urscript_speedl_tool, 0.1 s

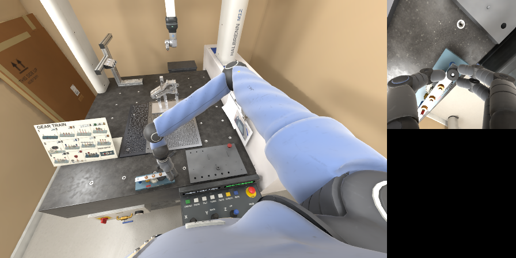R -157 807 349, 0 100 0, 70 0 -71, 22, tips 0 -24 158, 15 22 160, -15 21 159. Base. Camera 872, 0 75 66, 100 0 0

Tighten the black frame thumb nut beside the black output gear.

speedl(in_tool([-0.003, -0.002, 0.001, -0.01, 0.00, -1.79]), a=5)
rq_move(225)
set_thumb([0.000, 0.000, 0.000])
set_index([0.000, 0.000, 0.000])
set_middle([0.000, 0.000, 0.000])
set_base([0.000, 0.000, 0.00])
